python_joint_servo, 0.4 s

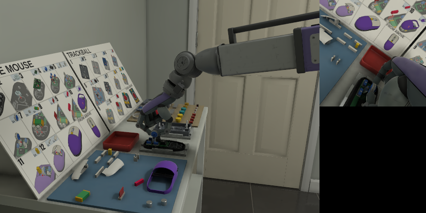R joints 2 78 155 16 -50 -22, 750 34 37, -13 5 -99, 96 26 -11, 2, tips 18 31 104, 18 63 104, 7 32 69, -8 28 64, -17 31 56. Torso joints 698. Base. Camera 338 726 371, 48 -83 -29, -87 -50 1
arm.servo_j([0.032, 1.363, 0.155, 0.276, -0.881, -0.385])
arm.gripper.move(0.002)
arm.move_thumb(0.018, 0.031, 0.104)
arm.move_index(0.018, 0.063, 0.104)
arm.move_middle(0.007, 0.032, 0.069)
arm.move_ring(-0.008, 0.028, 0.064)
arm.move_little(-0.017, 0.031, 0.056)
torso.move(0.698)
base.move(0.000, 0.000, 0.000)

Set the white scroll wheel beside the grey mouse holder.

arm.servo_j([0.047, 1.371, 0.172, 0.312, -0.976, -0.404])
arm.gripper.move(0.000)
arm.move_thumb(0.018, 0.036, 0.102)
arm.move_index(0.019, 0.057, 0.102)
arm.move_middle(0.007, 0.032, 0.070)
arm.move_ring(-0.008, 0.029, 0.063)
arm.move_little(-0.016, 0.031, 0.057)
